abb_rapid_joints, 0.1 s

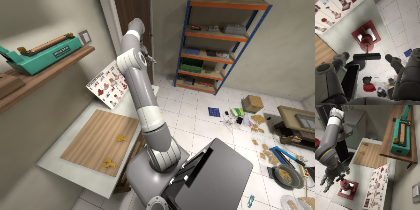R joints 16 48 -36 51 -7 105 21, 653 -365 1122, 1 0 -100, -13 -99 0, 105, tips 0 -65 176, 30 122 159, 0 63 178, -30 124 157. Torso joints 764. Base. Camera -7 103 1627, 44 -43 -79, -71 -71 0
MoveAbsJ [15.8,48.2,-36.2,51.2,-6.6,104.7,21.1], vmax, fine, tool0;
g_MoveTo 105.3;
Set_thumb [0.0,-65.2,175.8];
Set_index [30.3,122.0,159.5];
Set_middle [0.0,63.4,178.3];
Set_ring [-30.3,124.3,157.0];
Set_torso [764.4];
Set_base [0.0,0.0,0.0];

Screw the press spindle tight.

MoveAbsJ [16.2,48.1,-36.2,49.7,-7.7,106.8,20.4], vmax, fine, tool0;
g_MoveTo 105.1;
Set_thumb [0.0,-65.3,175.7];
Set_index [30.3,125.7,155.8];
Set_middle [0.0,63.1,178.4];
Set_ring [-30.3,123.9,157.4];
Set_base [0.1,0.0,0.0];
